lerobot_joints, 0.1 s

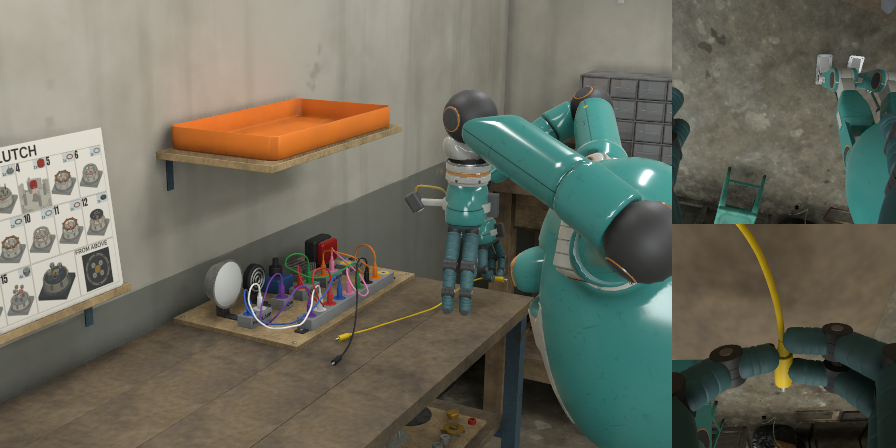R joints 61 115 -72 121 -76 67 -58, 270 -463 57, -22 3 -98, -21 -98 2, 3, tips 0 -11 130, 12 8 130, -12 10 131. L joints 114 126 -59 134 -50 107 -48, 232 371 325, 0 0 -100, 0 -100 0, 126, tips 0 75 145, 12 -74 147, -12 -74 147. Torso joints 443. Base. Camera 77 1616 752, 25 -93 -26, -97 -26 0
{"right_j1.pos": 61.4, "right_j2.pos": 114.8, "right_j3.pos": -72.0, "right_j4.pos": 121.4, "right_j5.pos": -76.1, "right_j6.pos": 67.2, "right_j7.pos": -57.5, "right_grip.pos": 2, "right_thumb_x.pos": 0.0, "right_thumb_y.pos": -11.4, "right_thumb_z.pos": 129.6, "right_index_x.pos": 11.5, "right_index_y.pos": 7.6, "right_index_z.pos": 129.6, "right_middle_x.pos": -11.5, "right_middle_y.pos": 9.6, "right_middle_z.pos": 131.3, "left_j1.pos": 113.6, "left_j2.pos": 125.8, "left_j3.pos": -58.9, "left_j4.pos": 133.9, "left_j5.pos": -49.8, "left_j6.pos": 107.2, "left_j7.pos": -48.3, "left_grip.pos": 100, "left_thumb_x.pos": 0.0, "left_thumb_y.pos": 75.1, "left_thumb_z.pos": 145.4, "left_index_x.pos": 11.5, "left_index_y.pos": -74.0, "left_index_z.pos": 146.6, "left_middle_x.pos": -11.5, "left_middle_y.pos": -74.0, "left_middle_z.pos": 146.6, "t1.pos": 443.1, "forward.pos": 0.0, "left.pos": 0.0, "turn_left.pos": 0.0}

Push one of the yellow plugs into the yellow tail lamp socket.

{"right_j1.pos": 58.4, "right_j2.pos": 119.3, "right_j3.pos": -75.0, "right_j4.pos": 115.8, "right_j5.pos": -72.7, "right_j6.pos": 64.3, "right_j7.pos": -70.5, "right_grip.pos": 0, "right_thumb_x.pos": 0.0, "right_thumb_y.pos": 4.7, "right_thumb_z.pos": 118.4, "right_index_x.pos": 11.5, "right_index_y.pos": -5.0, "right_index_z.pos": 122.2, "right_middle_x.pos": -11.5, "right_middle_y.pos": -5.2, "right_middle_z.pos": 122.1, "left_j1.pos": 113.6, "left_j2.pos": 125.8, "left_j3.pos": -58.9, "left_j4.pos": 133.9, "left_j5.pos": -49.8, "left_j6.pos": 107.2, "left_j7.pos": -48.3, "left_grip.pos": 100, "left_thumb_x.pos": 0.0, "left_thumb_y.pos": 75.1, "left_thumb_z.pos": 145.4, "left_index_x.pos": 11.5, "left_index_y.pos": -74.0, "left_index_z.pos": 146.6, "left_middle_x.pos": -11.5, "left_middle_y.pos": -74.0, "left_middle_z.pos": 146.6, "t1.pos": 443.1, "forward.pos": 0.0, "left.pos": 0.1, "turn_left.pos": 0.0}
